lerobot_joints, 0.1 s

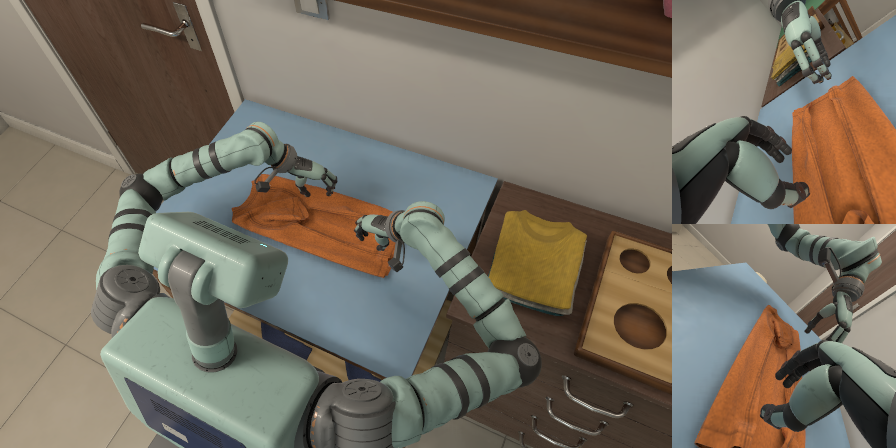R joints 64 53 -40 112 107 -75 6, 490 -61 94, 4 14 -99, 21 97 15, 31, tips 12 18 104, 18 61 105, 4 62 105. L joints 70 55 -40 104 104 -78 18, 552 105 111, 3 -5 -100, -49 87 -6, 36, tips 13 -15 104, 18 -64 105, 3 -64 105. Torso joints 160. Base. Camera -57 -369 1125, 45 32 -83, 46 -88 -10
{"right_j1.pos": 64.5, "right_j2.pos": 52.6, "right_j3.pos": -39.6, "right_j4.pos": 112.1, "right_j5.pos": 107.4, "right_j6.pos": -74.9, "right_j7.pos": 5.6, "right_grip.pos": 39, "right_thumb_x.pos": 12.3, "right_thumb_y.pos": 17.5, "right_thumb_z.pos": 104.0, "right_index_x.pos": 18.2, "right_index_y.pos": 61.4, "right_index_z.pos": 105.0, "right_middle_x.pos": 3.6, "right_middle_y.pos": 61.6, "right_middle_z.pos": 105.2, "left_j1.pos": 69.9, "left_j2.pos": 55.5, "left_j3.pos": -40.5, "left_j4.pos": 104.1, "left_j5.pos": 103.8, "left_j6.pos": -78.4, "left_j7.pos": 18.1, "left_grip.pos": 45, "left_thumb_x.pos": 13.0, "left_thumb_y.pos": -14.9, "left_thumb_z.pos": 104.0, "left_index_x.pos": 17.8, "left_index_y.pos": -63.8, "left_index_z.pos": 105.1, "left_middle_x.pos": 3.4, "left_middle_y.pos": -63.9, "left_middle_z.pos": 105.2, "t1.pos": 160.1, "forward.pos": 0.0, "left.pos": 0.0, "turn_left.pos": 0.0}

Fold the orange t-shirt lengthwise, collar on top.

{"right_j1.pos": 63.6, "right_j2.pos": 53.4, "right_j3.pos": -38.8, "right_j4.pos": 111.8, "right_j5.pos": 110.1, "right_j6.pos": -75.5, "right_j7.pos": 2.3, "right_grip.pos": 39, "right_thumb_x.pos": 12.6, "right_thumb_y.pos": 18.1, "right_thumb_z.pos": 104.0, "right_index_x.pos": 18.2, "right_index_y.pos": 61.4, "right_index_z.pos": 105.0, "right_middle_x.pos": 3.6, "right_middle_y.pos": 61.7, "right_middle_z.pos": 105.1, "left_j1.pos": 73.4, "left_j2.pos": 50.1, "left_j3.pos": -42.8, "left_j4.pos": 99.3, "left_j5.pos": 103.6, "left_j6.pos": -79.7, "left_j7.pos": 15.6, "left_grip.pos": 45, "left_thumb_x.pos": 13.1, "left_thumb_y.pos": -14.8, "left_thumb_z.pos": 104.0, "left_index_x.pos": 17.8, "left_index_y.pos": -63.3, "left_index_z.pos": 105.1, "left_middle_x.pos": 3.5, "left_middle_y.pos": -64.5, "left_middle_z.pos": 105.1, "t1.pos": 160.1, "forward.pos": -0.1, "left.pos": -0.1, "turn_left.pos": 0.0}
